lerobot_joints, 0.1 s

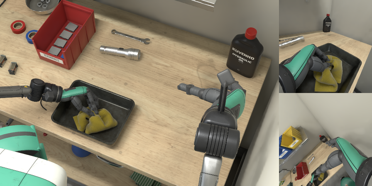R joints 127 19 -73 62 -68 74 -93, 488 72 639, -14 86 -49, 95 -2 -32, 96, tips 15 -12 123, 21 106 124, 4 106 125, -13 107 122, -28 104 102. L joints 92 129 -129 112 -3 26 111, 282 450 51, 39 -61 -69, -91 -36 -20, 0, tips 16 -35 125, 22 -49 125, 4 -50 125, -11 -42 119, -27 -49 109. Torso joints 348. Camera 196 -371 1413, 16 52 -84, 94 -34 -3
{"right_j1.pos": 127.3, "right_j2.pos": 19.4, "right_j3.pos": -73.4, "right_j4.pos": 62.2, "right_j5.pos": -68.1, "right_j6.pos": 73.9, "right_j7.pos": -93.3, "right_grip.pos": 100, "right_thumb_x.pos": 14.9, "right_thumb_y.pos": -12.0, "right_thumb_z.pos": 123.1, "right_index_x.pos": 21.1, "right_index_y.pos": 105.6, "right_index_z.pos": 124.2, "right_middle_x.pos": 3.9, "right_middle_y.pos": 106.3, "right_middle_z.pos": 125.3, "right_ring_x.pos": -12.5, "right_ring_y.pos": 106.7, "right_ring_z.pos": 121.6, "right_little_x.pos": -28.1, "right_little_y.pos": 104.4, "right_little_z.pos": 102.2, "left_j1.pos": 92.3, "left_j2.pos": 128.5, "left_j3.pos": -129.0, "left_j4.pos": 112.1, "left_j5.pos": -2.7, "left_j6.pos": 26.2, "left_j7.pos": 111.2, "left_grip.pos": 0, "left_thumb_x.pos": 15.7, "left_thumb_y.pos": -35.2, "left_thumb_z.pos": 124.8, "left_index_x.pos": 21.8, "left_index_y.pos": -49.0, "left_index_z.pos": 125.3, "left_middle_x.pos": 4.2, "left_middle_y.pos": -50.2, "left_middle_z.pos": 124.9, "left_ring_x.pos": -11.2, "left_ring_y.pos": -42.2, "left_ring_z.pos": 119.2, "left_little_x.pos": -27.3, "left_little_y.pos": -49.0, "left_little_z.pos": 109.1, "t1.pos": 347.7}

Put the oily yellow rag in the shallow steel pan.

{"right_j1.pos": 127.3, "right_j2.pos": 19.3, "right_j3.pos": -73.4, "right_j4.pos": 62.1, "right_j5.pos": -68.1, "right_j6.pos": 73.9, "right_j7.pos": -93.3, "right_grip.pos": 100, "right_thumb_x.pos": 14.9, "right_thumb_y.pos": -12.0, "right_thumb_z.pos": 123.1, "right_index_x.pos": 21.1, "right_index_y.pos": 105.6, "right_index_z.pos": 124.3, "right_middle_x.pos": 3.9, "right_middle_y.pos": 106.3, "right_middle_z.pos": 125.3, "right_ring_x.pos": -12.6, "right_ring_y.pos": 106.7, "right_ring_z.pos": 121.6, "right_little_x.pos": -28.1, "right_little_y.pos": 104.4, "right_little_z.pos": 102.2, "left_j1.pos": 92.0, "left_j2.pos": 128.5, "left_j3.pos": -128.7, "left_j4.pos": 112.2, "left_j5.pos": -2.8, "left_j6.pos": 26.2, "left_j7.pos": 111.3, "left_grip.pos": 0, "left_thumb_x.pos": 18.7, "left_thumb_y.pos": -69.2, "left_thumb_z.pos": 109.8, "left_index_x.pos": 19.8, "left_index_y.pos": -35.0, "left_index_z.pos": 119.2, "left_middle_x.pos": 4.2, "left_middle_y.pos": -48.2, "left_middle_z.pos": 122.9, "left_ring_x.pos": -13.2, "left_ring_y.pos": -52.2, "left_ring_z.pos": 122.2, "left_little_x.pos": -30.3, "left_little_y.pos": -57.0, "left_little_z.pos": 111.1, "t1.pos": 347.7}
